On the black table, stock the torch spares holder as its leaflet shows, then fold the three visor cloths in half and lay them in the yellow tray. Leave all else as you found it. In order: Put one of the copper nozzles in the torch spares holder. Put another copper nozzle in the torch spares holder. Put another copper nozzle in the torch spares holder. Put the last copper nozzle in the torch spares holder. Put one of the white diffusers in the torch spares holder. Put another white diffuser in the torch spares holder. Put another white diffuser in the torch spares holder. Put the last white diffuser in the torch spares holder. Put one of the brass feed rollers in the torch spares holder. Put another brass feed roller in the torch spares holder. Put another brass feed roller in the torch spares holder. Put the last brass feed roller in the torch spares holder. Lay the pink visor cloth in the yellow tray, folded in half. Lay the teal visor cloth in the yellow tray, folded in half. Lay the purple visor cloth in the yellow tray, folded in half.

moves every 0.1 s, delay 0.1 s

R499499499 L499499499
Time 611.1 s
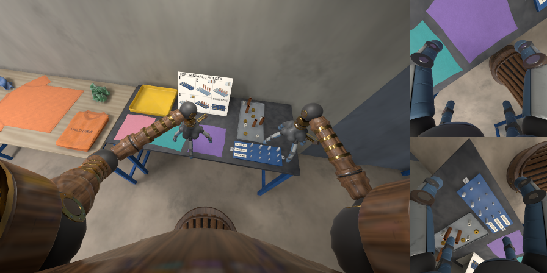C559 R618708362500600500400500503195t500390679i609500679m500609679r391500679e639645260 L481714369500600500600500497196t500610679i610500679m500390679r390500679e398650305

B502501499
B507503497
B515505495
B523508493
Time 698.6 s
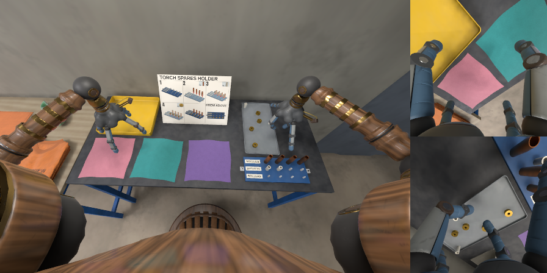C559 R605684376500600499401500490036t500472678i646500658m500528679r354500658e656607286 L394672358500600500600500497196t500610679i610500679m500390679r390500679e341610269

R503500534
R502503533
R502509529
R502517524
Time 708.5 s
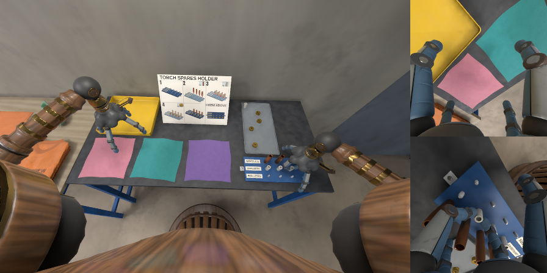C559 R616704322500600500401500490017t500481678i616500677m500517678r384500677e665609233 L394672359500600500600500497196t500610679i610500679m500390679r390500679e341610269

Rt500499500i510500495m500504500r490500495
Rt500500501i517500491m500503500r483500491
Rt500500501i517500490r483500490
Rt500499501i516500489r484500489
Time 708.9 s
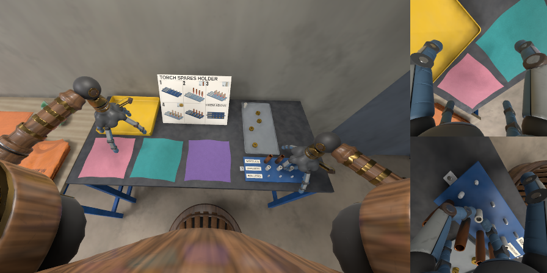C559 R616704322500600500401500490023t500478678i624500673m500521678r376500673e665610233 L394672359500600500600500497196t500610679i610500679m500390679r390500679e341610269

Ri514500489r486500489
Ri511500492r489500492
R500495499t500494500i507500495m500506501r493500495
R500486499t500494500i503500497m500507501r497500498
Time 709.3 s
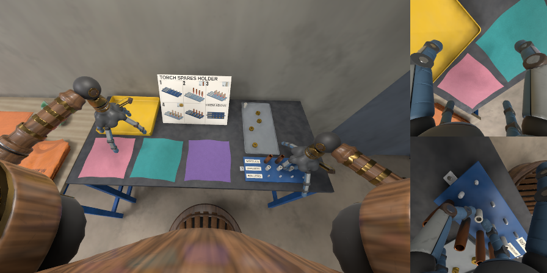C559 R616704322500600500401500490025t500477679i644500659m500522678r356500659e665609233 L394672359500600500600500497196t500610679i610500679m500390679r390500679e341610269

R500478499m500506500
R500475499i501500499
R500473499i503500497
R500471499i503500497
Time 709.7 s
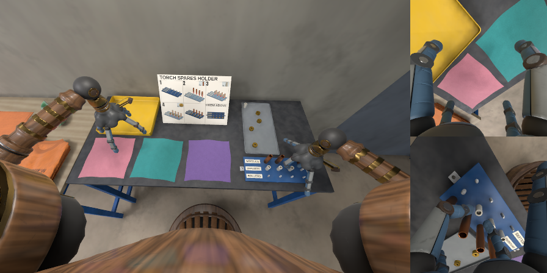C559 R616696322500600500401500490037t500472679i642500661m500528679r354500658e666606232 L394672359500600500600500497196t500610679i610500679m500390679r390500679e341610269

R497474505500502501500i505500496
R493480516500506500500i503500497
R490488525499508500500
R487495530499509500500i504500496
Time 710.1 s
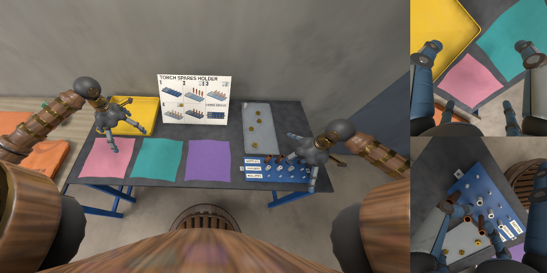C559 R615685325500600501400500494037t500472679i643500660m500529679r354500658e668602236 L394672359500600500600500497196t500610679i610500679m500390679r390500679e341610270

R487498532500509500500i503500497
R486499532501510500500i503500497
R486499533501510500500i503500497
R486499533500510500500i503500497
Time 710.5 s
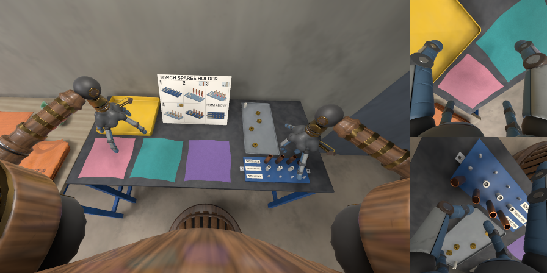C559 R609684341500600500401500511038t500472679i641500662m500529679r354500658e665608256 L394672358500600500600500497196t500610679i610500679m500390679r390500679e341610269

R486499534501510500500i503500497
R485500535501510500500i503500497
R485500534501510500500i503500497
R486499534501510500500
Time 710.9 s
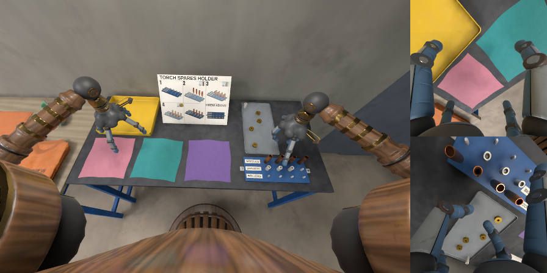C559 R603683354500600499403500524038t500472679i639500664m500529679r354500658e661611268 L394672358500600500600500497196t500610679i610500679m500390679r390500679e341610269

R486499534501510500500
R486499534501510499500
R486499534501510499500
R486499534501510500500e483500533
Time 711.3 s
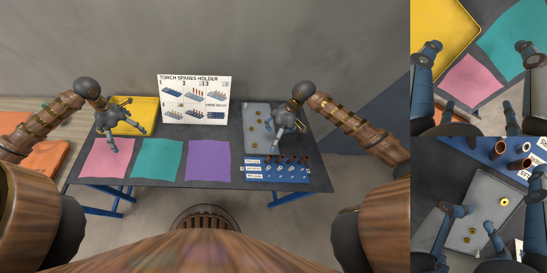C559 R597683370500600499408500539038t500472679i637500665m500529679r354500658e655613283 L394672358500600500600500497196t500610679i610500679m500390679r390500679e341610269

R486500532501510500500e483499532
R487499531501509500500e482499530
R488499531501509500500e482500528
R488499530501509500500e481499527
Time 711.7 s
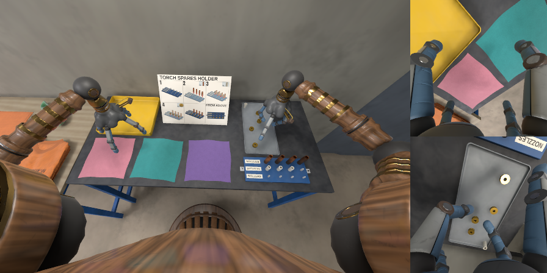C559 R591684385500600499415500553038t500472679i637500665m500529679r354500658e647613297 L395672358500600500600500497196t500610679i610500679m500390679r390500679e341610268

R488500528501508500500e481499526
R489499527501508500500i506500495e482498524
R490500525502508499500e482498523
R491501523502507499500e482498521
